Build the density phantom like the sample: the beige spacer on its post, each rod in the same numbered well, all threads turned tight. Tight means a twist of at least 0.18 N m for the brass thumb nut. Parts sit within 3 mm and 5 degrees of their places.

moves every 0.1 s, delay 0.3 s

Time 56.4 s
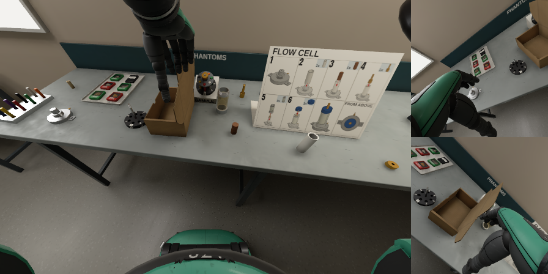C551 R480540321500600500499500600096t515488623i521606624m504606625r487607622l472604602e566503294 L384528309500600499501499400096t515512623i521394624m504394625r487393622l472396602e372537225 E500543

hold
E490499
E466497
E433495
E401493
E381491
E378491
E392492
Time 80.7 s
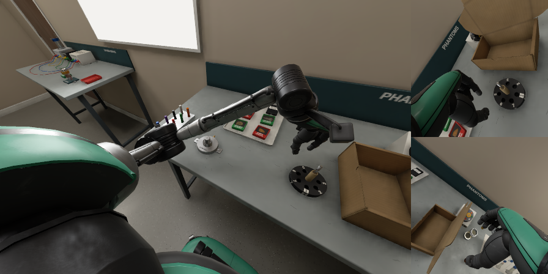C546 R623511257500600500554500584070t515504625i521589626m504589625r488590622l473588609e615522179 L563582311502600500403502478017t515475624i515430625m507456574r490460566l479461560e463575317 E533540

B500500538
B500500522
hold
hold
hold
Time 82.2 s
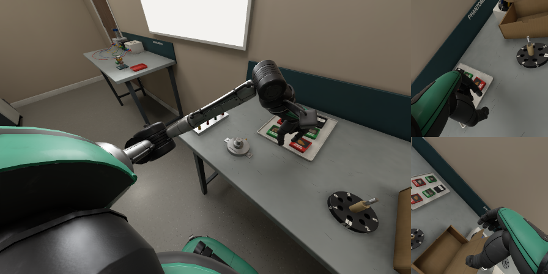C546 R623511257500600500554500584070t515504625i521589626m504589625r488590622l473588609e614522176 L552582324502600500403502477015t515474624i515432625m507456574r489460566l479461560e452574319 E533540

L468501539
L468501539
L469501539
L469500539500499500500
L469500539
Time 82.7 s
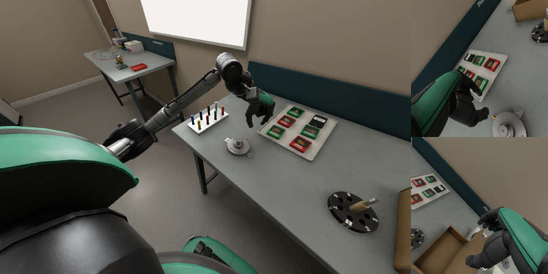C546 R623511257500600500554500584070t515504625i521589626m504589625r488590622l473588609e614522176 L535583345501600500403501477015t515474624i515432625m507456574r490460566l479461560e437571319 E533540

L469500539500499501500
L469501539
L469502539
L470506537
L475511531
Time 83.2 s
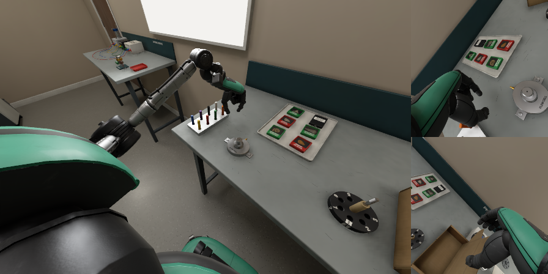C546 R623511257500600500554500584070t515504625i521589626m504589625r488590622l473588609e614522176 L518583367501600500403500475015t515474624i515432625m507456574r490460566l479461560e430567319 E533540

L484516520
L494518508
L499512502
hold
hold
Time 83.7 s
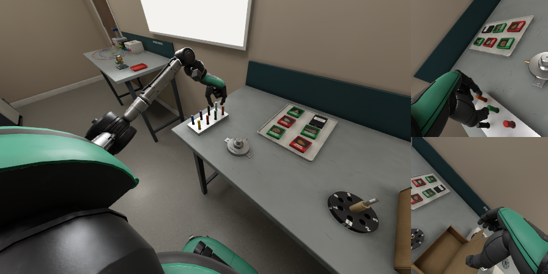C546 R623511257500600500554500584070t515504625i521589626m504589625r488590622l473588609e614522176 L505589382500600499403500475015t515474624i515432625m507456574r490460566l479461560e429566319 E533540

hold
L500500499
L500501499t500498500i500503500
L498505499t500499500i500502500
L496509499t500494499i500507498m500500499r500500499l500500499
L497511499t500497500i500503500m499500500r499500500l500499500
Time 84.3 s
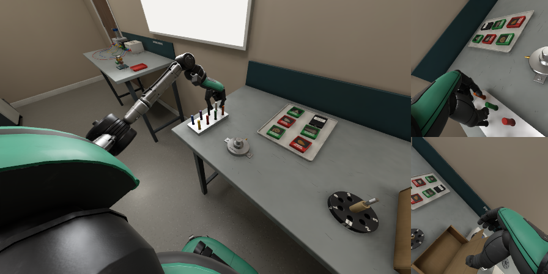C546 R623511257500600500554500584070t515504625i521589626m504589625r488590622l473588609e614522176 L505591382500600500403500475014t515474624i515432626m507456574r490460566l479461560e429567319 E533540

L499511500t500498500i500503500
L500507500t500501501i500499501m500500501r500500501l500500501
Lt500499500i500502500l500501500
Lt500493498i501507498m500500498r500500498l500500498
Lt500496500i500505500m500499500r500500499l501500500
